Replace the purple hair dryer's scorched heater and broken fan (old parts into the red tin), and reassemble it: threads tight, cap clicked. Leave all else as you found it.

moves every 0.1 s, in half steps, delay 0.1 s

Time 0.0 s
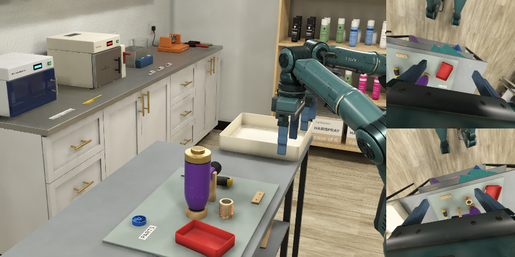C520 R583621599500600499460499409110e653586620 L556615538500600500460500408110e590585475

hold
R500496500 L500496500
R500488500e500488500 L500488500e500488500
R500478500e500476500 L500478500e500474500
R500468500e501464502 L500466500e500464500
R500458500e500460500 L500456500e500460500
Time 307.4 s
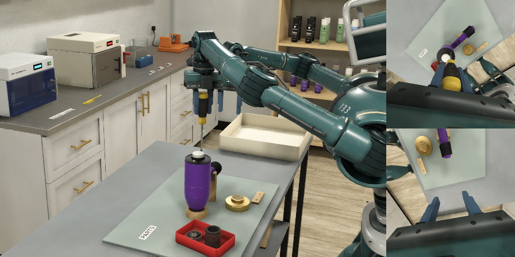C520 R530634667500600500407500538055e599597690 L505618610500600500599500512029e536578543

L500506500500614500500
L500506500500616500500
L497506499499616498500
L498506501497614499500
L498506501498614501500
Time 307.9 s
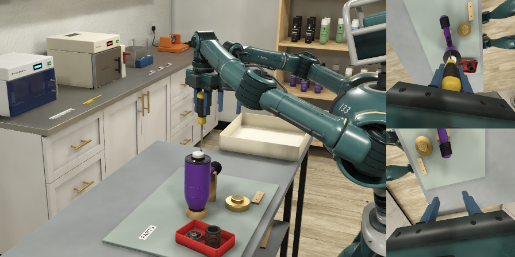C520 R530634667500600500407500538055e599597690 L504618610500600500559500419029e535580544

L498506501500616500500
L498506501499616498500
L498506501498616501500
L500506500498616501500
L500506500500606500500
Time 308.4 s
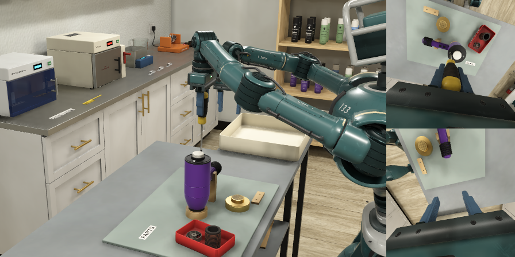C520 R530634667500600500407500538055e599597690 L505618610499600500457500410029e535581544

L497506499500566500500
L497506499498526501500
hold
hold
L497498499500494500500
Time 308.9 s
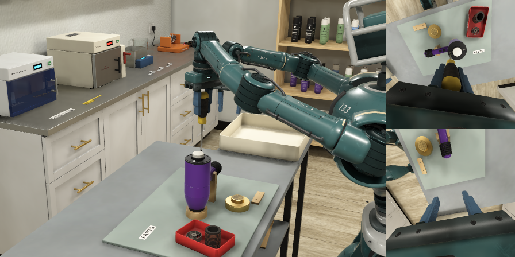C520 R530634667500600500407500538055e599597690 L505618610499600501425500434029e535582544

L497490499500482500500
L500488500500446500500
L502492499500408500500e506486503
L502498499500390500500
L500500500500388500500
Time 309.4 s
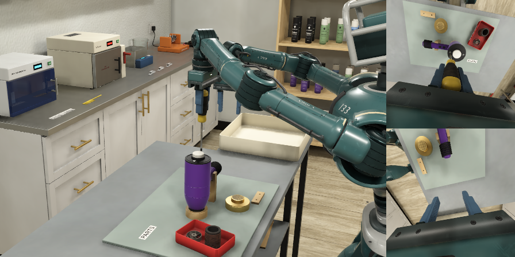C520 R530634667500600500407500538055e599597690 L504616610499600500466500406029e536580544

L500500500500388500500
L500498500500388500500
L502498499500388500500
L502500499500388500500
L500500500501386502500
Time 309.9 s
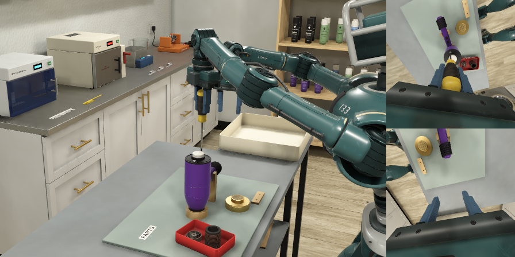C520 R530634667500600500407500538055e599597690 L505616610500600499566499424029e536579545

L500500500501386502500
L503500501500388500500
L501500502500388500500
L500498500500388500500
L500498500500388500500
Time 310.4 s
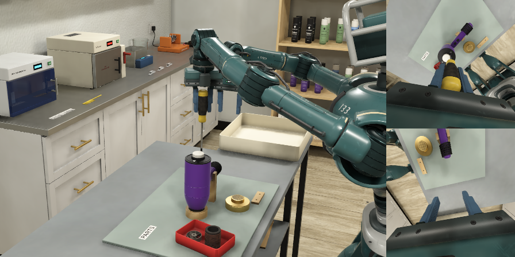C520 R530634667500600500407500538055e599597690 L505616610500600499598500521029e537578545

L500500500501386502500
L501500502501386502500e505486497
L500500500500388500500
L500498500500388500500
L500500500500388500500
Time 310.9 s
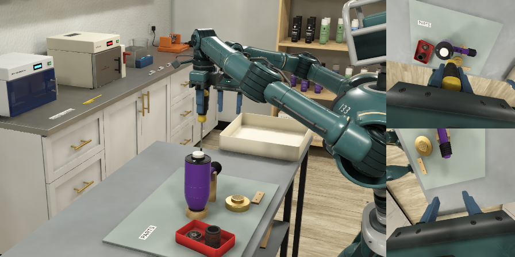C520 R530634667500600500407500538055e599597690 L505616610501600500529500596029e538575545

L500500500500388500500
L498500501500386500500
L498500501500394500500
L500504500500434500500
L500506500
